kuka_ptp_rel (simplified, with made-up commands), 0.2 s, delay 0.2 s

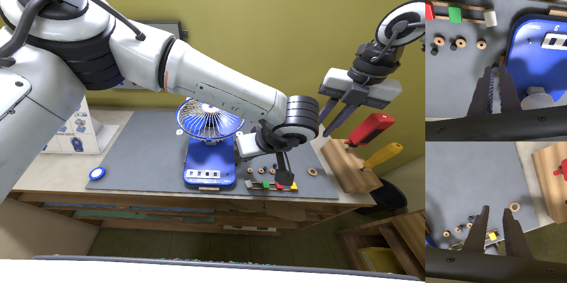R joints 127 53 -123 98 -71 85 68, 473 -316 181, 3 -2 -100, -50 -87 0, 24. L joints 109 -11 -108 92 -92 78 -63, 420 -98 100, 37 9 -93, -26 97 -1, 11. Torso joints 353. Camera 148 3 488, 65 3 -76, 4 -100 0

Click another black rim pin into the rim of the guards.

R: PTP_REL {A1 -0.54, A2 -3.28, A3 -0.77, A4 10.11, A5 -8.03, A6 -3.96, A7 14.30}
L: PTP_REL {A1 3.13, A2 7.89, A3 2.86, A4 8.86, A5 1.23, A6 0.45, A7 -4.73}
L: GRIP(0.0)
